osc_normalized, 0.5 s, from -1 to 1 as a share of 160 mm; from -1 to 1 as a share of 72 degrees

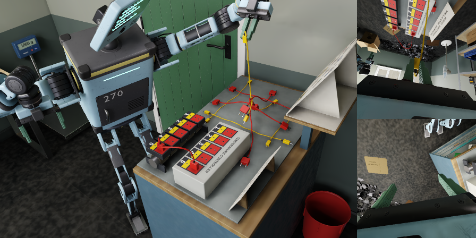R 321 -367 310, 0 0 -100, 0 100 0, 110. L 520 366 492, 28 -65 -71, 92 39 0, 14. Base. Camera 1303 -342 936, -71 36 -60, 52 85 -11

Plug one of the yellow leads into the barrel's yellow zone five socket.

[0.000, 0.000, 0.000, 0.000, 0.000, 0.000, -1.00, 0.122, -0.068, 0.001, 0.001, -0.002, -0.049, 1.00, 0.000, 0.000, 0.000]
